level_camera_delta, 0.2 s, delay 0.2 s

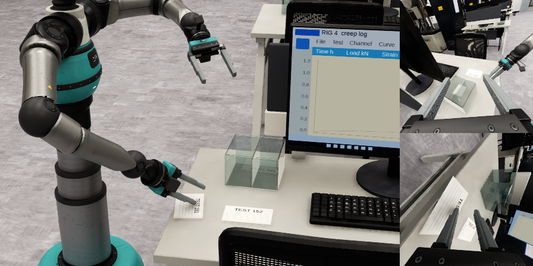R -26 889 1542, 66 62 43, 52 -79 33, 36. L 40 640 1772, 33 43 -84, -94 9 -32, 80. Camera 927, -1 42 91, 100 2 0

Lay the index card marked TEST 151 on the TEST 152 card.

R501505500 L500500500
